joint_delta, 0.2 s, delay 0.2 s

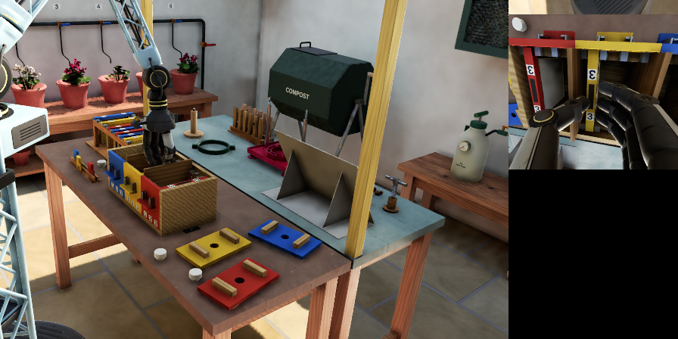R joints 14 42 -24 124 23 20 -107, 471 -327 177, -9 -12 -99, 59 79 -15, 12, tips 0 -18 175, 30 17 178, 0 17 178, -30 17 178. Torso joints 617. Base. Camera -968 -969 832, 90 20 -40, 25 -97 7

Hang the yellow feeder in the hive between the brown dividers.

R450466477484483557545504t500498501i500500501m500500500r500500500 B500500500
